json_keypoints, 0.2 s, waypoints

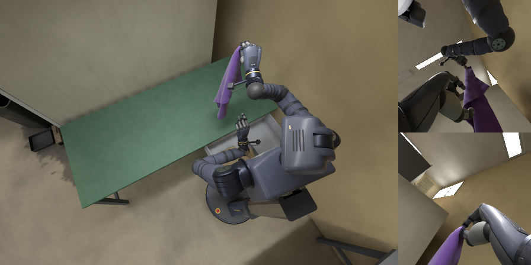R 567 -44 1589, 92 -21 -34, 33 -8 94, 0, tips 16 41 123, 17 51 124, 6 45 63, -10 43 56, -22 42 51. L 396 -48 1225, 98 -8 17, 17 -1 -98, 32, tips 14 -14 125, 15 -79 126, 6 -44 74, -10 -40 66, -21 -39 60. Base. Camera 23 376 2183, 35 -15 -92, -36 -93 1
{"right": {"points": [457.1, -19.4, 1629.7, 563.9, -43.3, 1579.5, 570.5, -44.9, 1598.3], "thumb": [15.5, 41.3, 123.0], "index": [17.1, 50.9, 124.0], "middle": [6.3, 44.7, 62.9], "ring": [-10.1, 43.2, 55.8], "little": [-21.9, 41.7, 51.1]}, "left": {"points": [278.6, -38.2, 1204.3, 401.0, -47.8, 1199.3, 391.9, -47.5, 1250.9], "thumb": [14.5, -14.1, 124.6], "index": [14.8, -79.2, 125.8], "middle": [6.1, -43.7, 74.1], "ring": [-10.0, -39.9, 65.9], "little": [-20.9, -39.4, 59.6]}, "base": [0.0, 0.0, 0.000]}

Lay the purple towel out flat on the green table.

{"right": {"points": [454.5, -15.4, 1631.6, 561.3, -39.4, 1581.4, 567.9, -41.0, 1600.2], "thumb": [21.5, 78.7, 100.6], "index": [25.1, 15.0, 99.3], "middle": [6.2, 44.4, 63.0], "ring": [-10.2, 43.5, 55.6], "little": [-21.4, 41.3, 51.6]}, "left": {"points": [280.0, -46.5, 1201.0, 402.6, -54.6, 1202.7, 390.6, -54.0, 1254.0], "thumb": [14.6, -14.2, 124.6], "index": [14.8, -80.2, 125.8], "middle": [6.1, -43.6, 74.1], "ring": [-10.1, -40.3, 65.6], "little": [-20.6, -39.4, 59.7]}, "base": [0.1, 0.0, 0.000]}
